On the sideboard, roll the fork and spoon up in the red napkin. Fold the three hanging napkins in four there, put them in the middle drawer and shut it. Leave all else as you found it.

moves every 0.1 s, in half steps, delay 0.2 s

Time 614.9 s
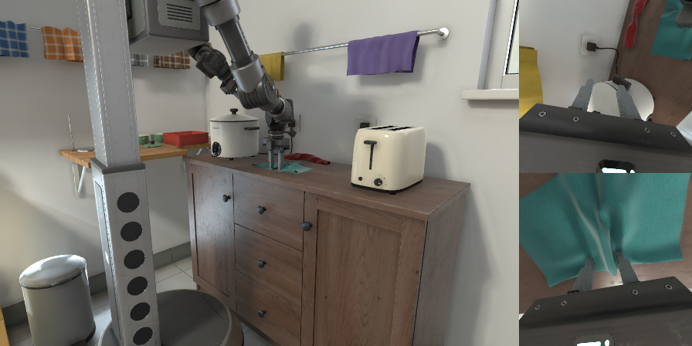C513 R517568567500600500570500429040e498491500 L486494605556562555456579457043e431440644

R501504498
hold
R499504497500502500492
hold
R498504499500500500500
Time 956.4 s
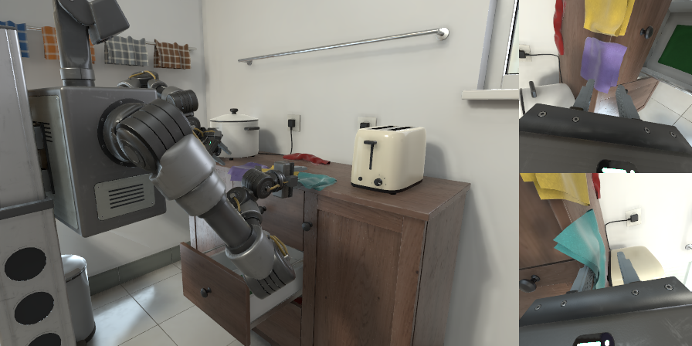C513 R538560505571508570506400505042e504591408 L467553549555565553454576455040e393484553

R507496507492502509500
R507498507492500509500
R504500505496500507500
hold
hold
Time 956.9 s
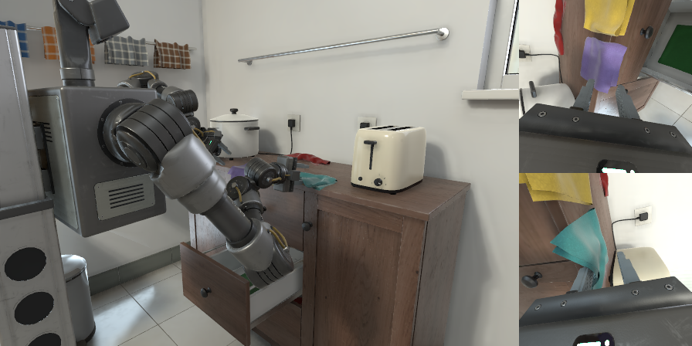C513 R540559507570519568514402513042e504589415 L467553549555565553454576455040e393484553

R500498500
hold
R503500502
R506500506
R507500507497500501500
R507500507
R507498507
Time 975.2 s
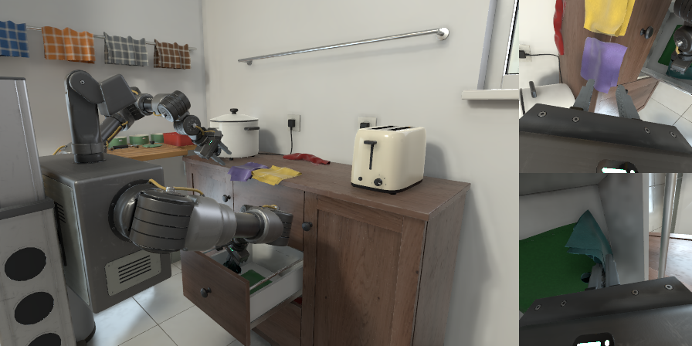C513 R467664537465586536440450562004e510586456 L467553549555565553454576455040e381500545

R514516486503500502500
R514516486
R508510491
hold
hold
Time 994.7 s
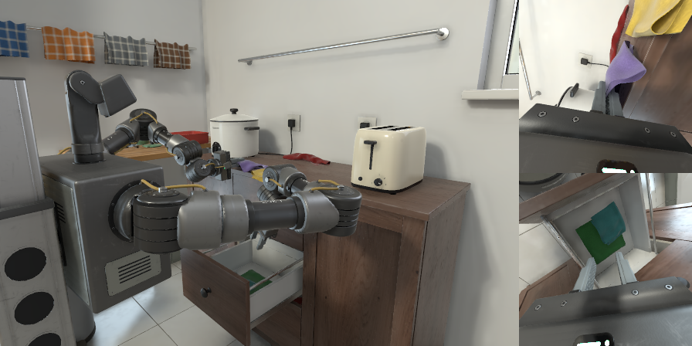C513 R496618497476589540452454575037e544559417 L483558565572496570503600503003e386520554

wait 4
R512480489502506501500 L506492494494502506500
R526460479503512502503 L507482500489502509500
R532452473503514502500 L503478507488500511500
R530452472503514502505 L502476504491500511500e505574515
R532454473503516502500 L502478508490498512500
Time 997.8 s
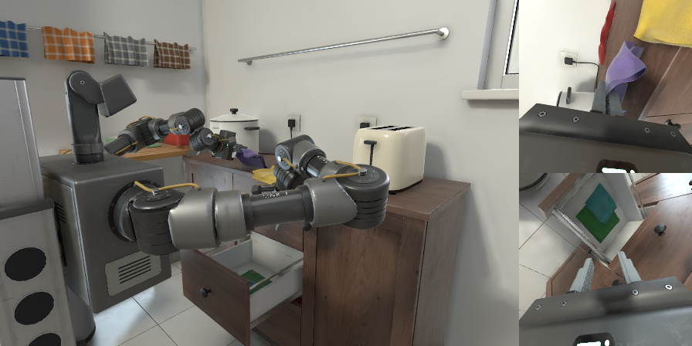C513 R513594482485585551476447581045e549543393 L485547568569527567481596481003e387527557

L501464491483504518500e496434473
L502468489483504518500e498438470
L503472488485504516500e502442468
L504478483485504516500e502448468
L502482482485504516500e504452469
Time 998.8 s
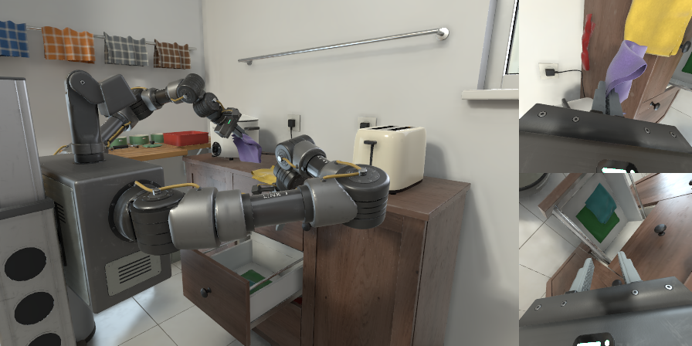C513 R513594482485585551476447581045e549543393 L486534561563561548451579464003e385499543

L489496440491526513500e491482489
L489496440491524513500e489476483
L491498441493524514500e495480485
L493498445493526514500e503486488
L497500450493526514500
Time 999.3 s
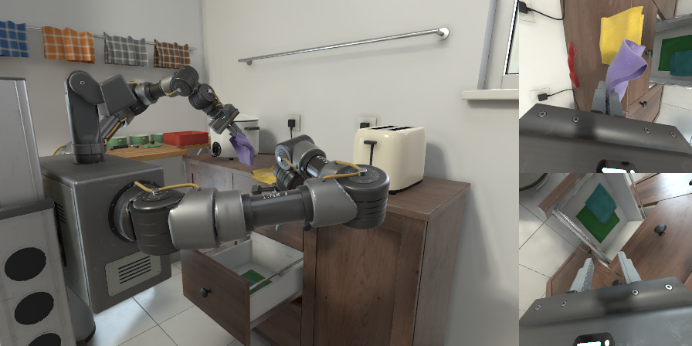C513 R513594482485585551476447581045e549544393 L484533546563572529434569472003e382495541

L498504456494528513500
L499510461498532511500
L500518464502532508500
L502526465502532508500
L502532465501532510500
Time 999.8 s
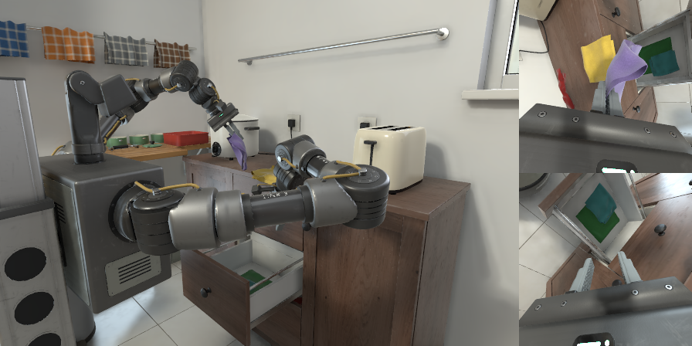C513 R513594482485585551476447581045e549543393 L483534532559581508420559491003e384494539

L503538466499534509500
L502544468500532507500
L502550468502532508500
L505552470501532510500
L506552473501532510500
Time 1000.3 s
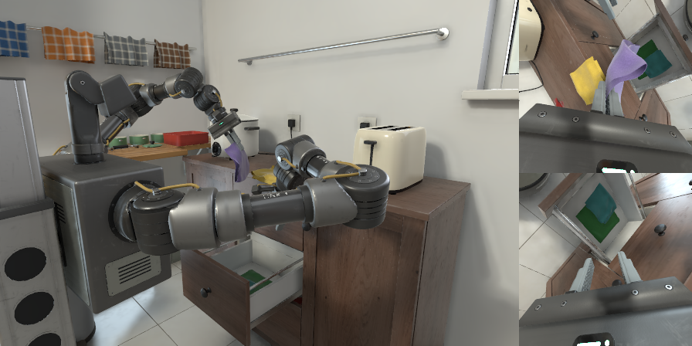C513 R513594482485585551476447581045e549543393 L483543524553585493416553514003e387497541

L507552476502532508500
L507554476500532507500
L509554479501526506500
L509558479501520503500
L509560482502518501500
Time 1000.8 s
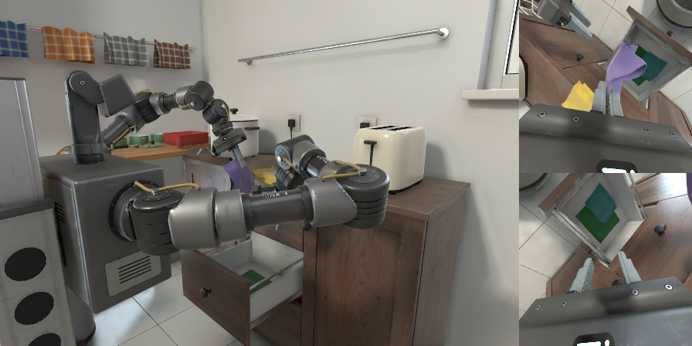C513 R513593482485585551476447581045e549543393 L485559516541589479421546541003e396505542

L509566482502516501500
L509570482502516501500
L509572482502516501500
L508576484502516501500
L507582486501518503500
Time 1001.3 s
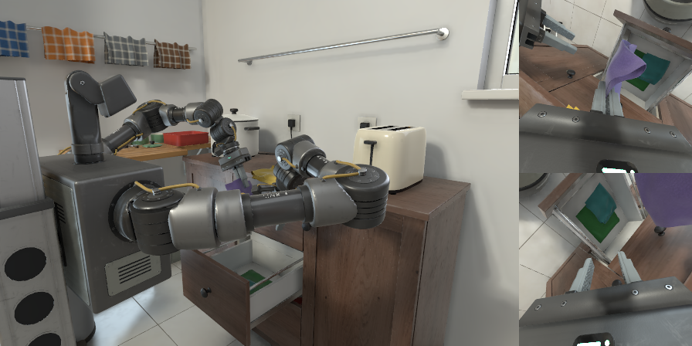C513 R513594482485585551476447581045e549543393 L488575511536590474427544553003e401512543

L509584487499518502500
L509580489500514500500
L504550493501508498500
L501518496
R498498499
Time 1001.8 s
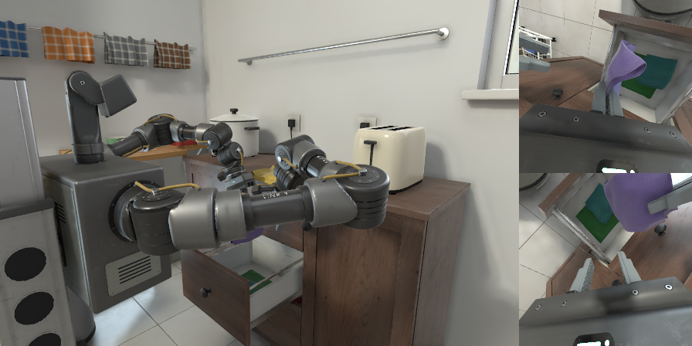C513 R513594482485585551476447582045e549543393 L490596508530590470436543564003e409525544

hold
hold
hold
hold
hold
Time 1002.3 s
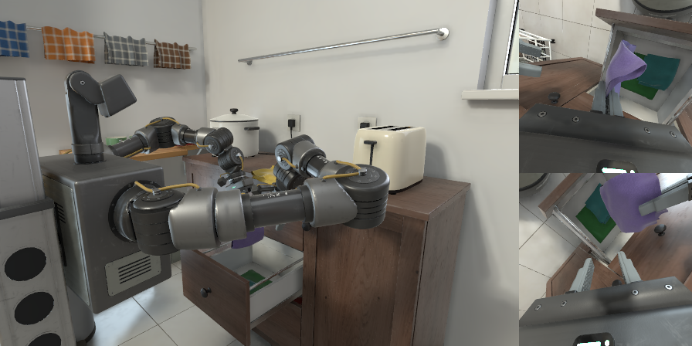C513 R513593482485585551476447582045e549543393 L490599507530590470437543565003e409527544

hold
hold
L502526489
L506554480
L508568477
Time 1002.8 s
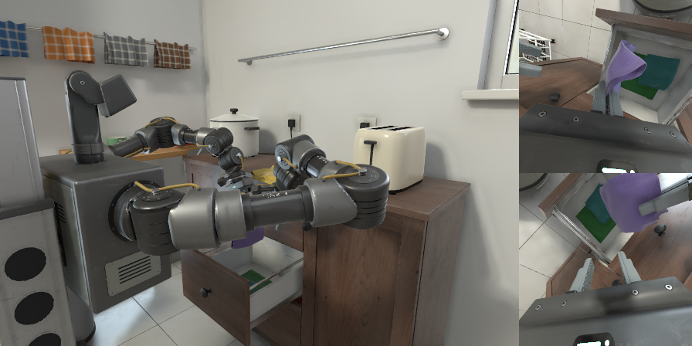C513 R513593482485585551476447581045e549543393 L490598507530590470437543565003e409527544

L507566478e521536494
L507564478
L509562479
L512562482502500501500
L512560482
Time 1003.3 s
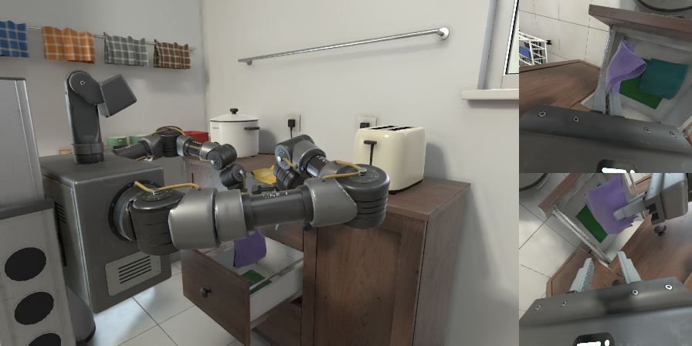C513 R513593482485585551476447581045e549543393 L492615501530590470437543565003e415536543

L515558481
L517558482498500499500
L515558484
L518558483499500497500
L518556488499500497500
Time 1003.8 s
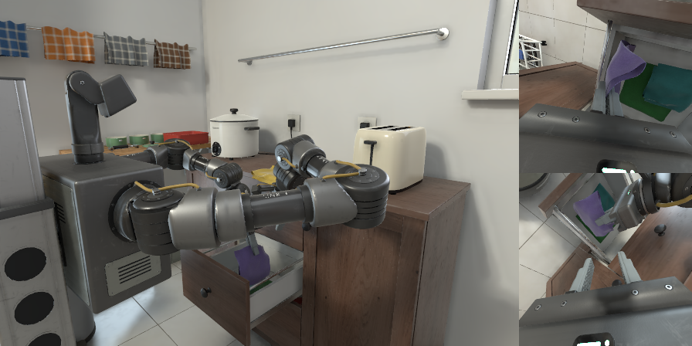C513 R513593482485585551476447582045e549543393 L497633496529591469437542565003e422551539

L515554491
L517554497
L516554501
L517550504
L514544504
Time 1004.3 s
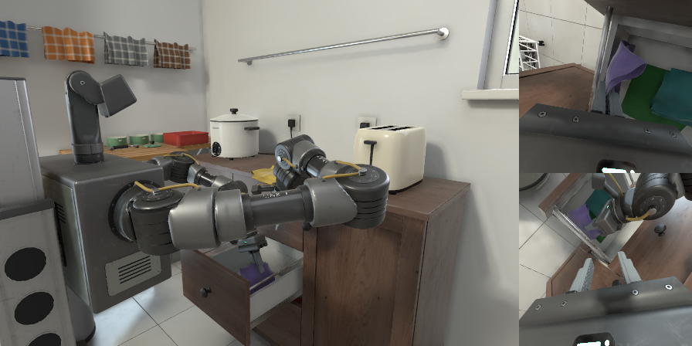C513 R513593482485585551476447582045e549543393 L501648494530590469437543564003e426562534

L507538507499500497500
L502534508498500496500
L497528508498500496500
L496524507498500496500
L493520510496500495500
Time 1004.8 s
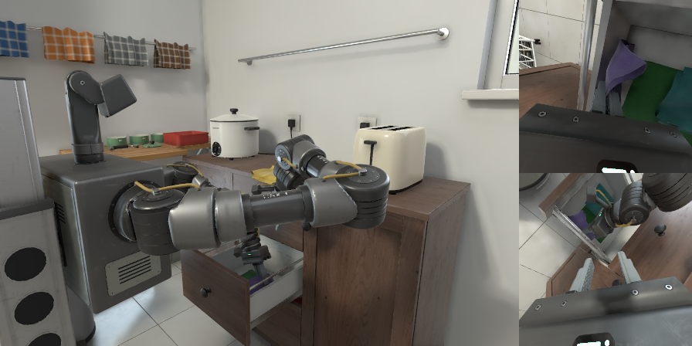C513 R513593482485585551476447581045e549543393 L504658495531589468438545564003e427569531

L490518512
L487516513497500498500
L486516514497500498500
L483514518496500495500e480508520
L482512519496500495500
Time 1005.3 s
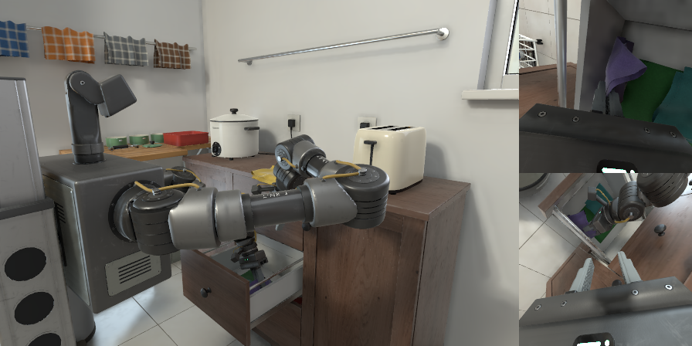C513 R513593482485585551476447581045e549543393 L502664498534587465439548563003e424573534

L482510519495500497500
L482512517497500498500
L482512517498500496500
L482512517496500495500
L482510517495500497500
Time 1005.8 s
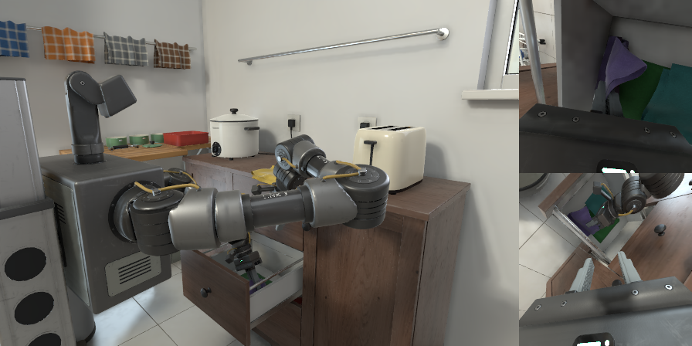C513 R513593482485585551476447581045e549543393 L497667503537585462441553561003e418576539

L482510517495500497500
L482510519496500495500
L481510521496500495500
L480508520495500497500
L481508518495500497500
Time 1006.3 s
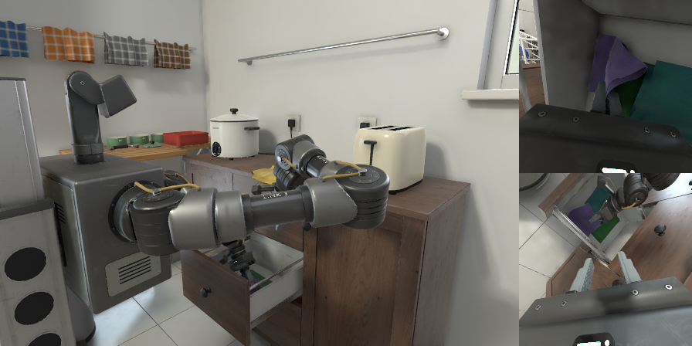C513 R513593482485585551476447581045e549543393 L492670507540582459443557559003e411579543

L490504512
hold
hold
hold
hold
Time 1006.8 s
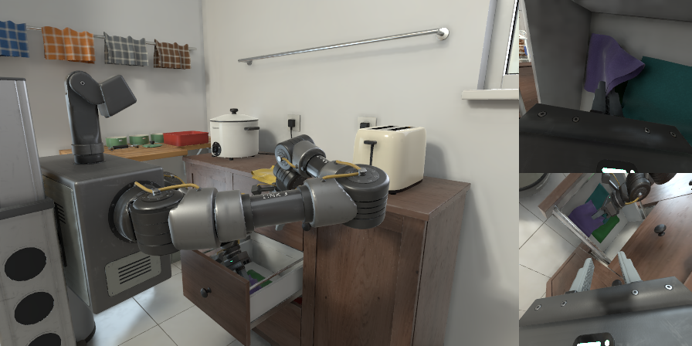C513 R513593482485585551476447581045e549543393 L489672511542580457444560557003e407581546

hold
L498500499
L500506500499500497500
L500510500
L501510498497500498500
L501510498
L501512498497500498500
L501512498
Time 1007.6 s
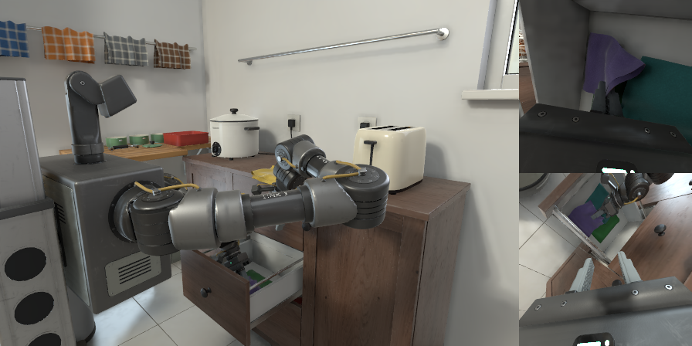C513 R513593482485585551476447581045e549543393 L489674511543579456445561557003e406583546

L501510498499500497500
L501510498499500497500
L500510500498500496500
L500508500
hold
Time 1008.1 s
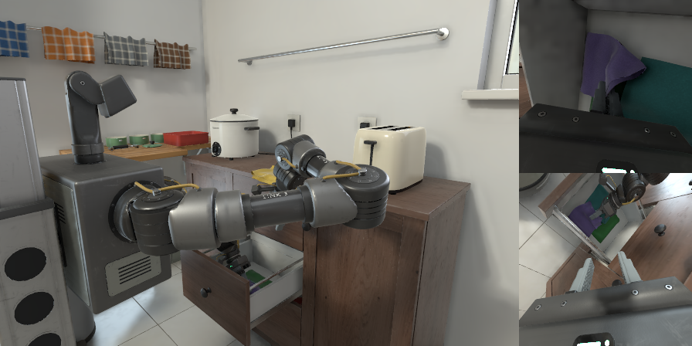C513 R513593482485585551476447581045e549543393 L489677511544577455446563556003e406586544

hold
L500500500500500500517
hold
L500498500500500500521
hold
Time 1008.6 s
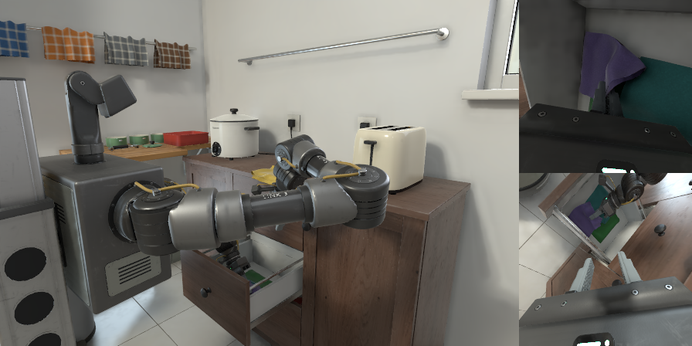C513 R513593482485585551476447581045e549543393 L489678511545577454447564555008e406587544

L499496502
hold
hold
L497498501501500503500
L495496504
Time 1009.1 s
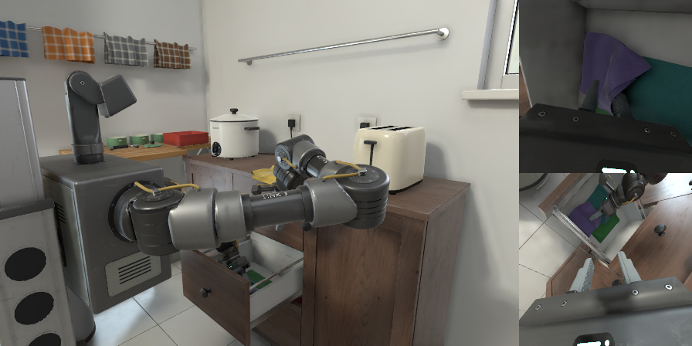C513 R513593482485585551476447581045e549543393 L489677511545577454447564555024e405587545

L493492507503500502500
L491490511503500502500
L487486513503500502500
L486484514502500504500
L485480516
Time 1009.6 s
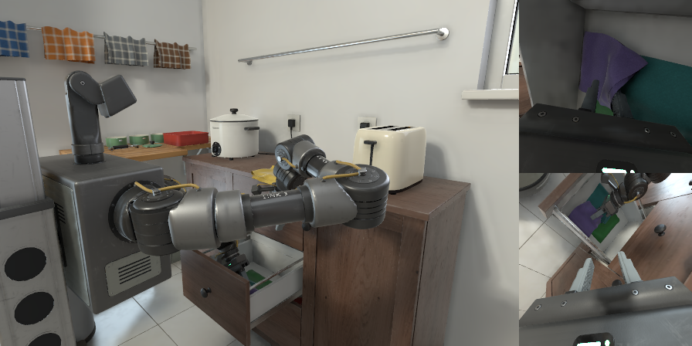C513 R513593482485585551476447581045e549543393 L487675513544578456445562556024e405584546

L485480516503500502500
L483478515503500502500
L486476514502500504500
L485474512506500506500
L485468509509502508503
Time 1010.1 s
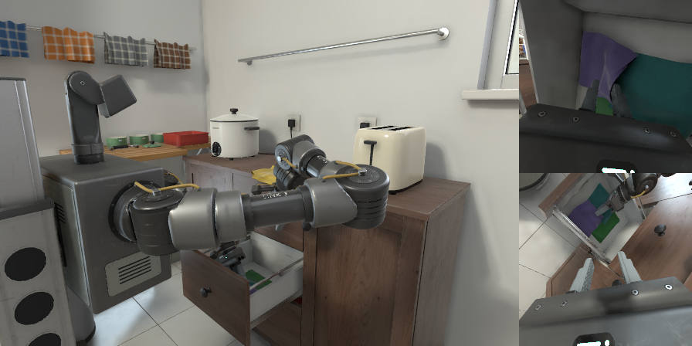C513 R513593482485585551476447581045e549543393 L483670517542581458444559558024e401579550

L482460510511502509500e505448511
L481456507509500511503
L481452504509500511500
L481452504509500508500
L486468503506500506500
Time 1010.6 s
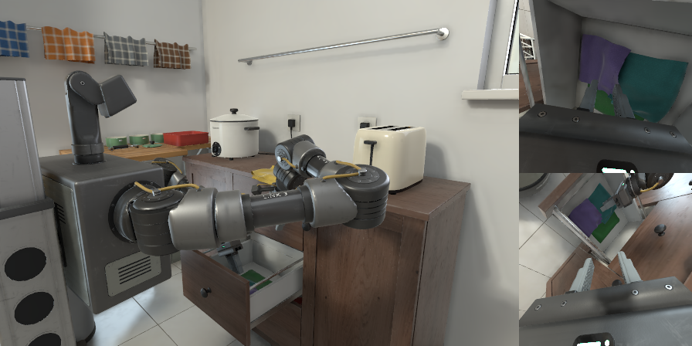C513 R513593482485585551476447581045e549543393 L478659519534587465439549563028e401565553

hold
L501500498
hold
hold
R500500500 L500496500
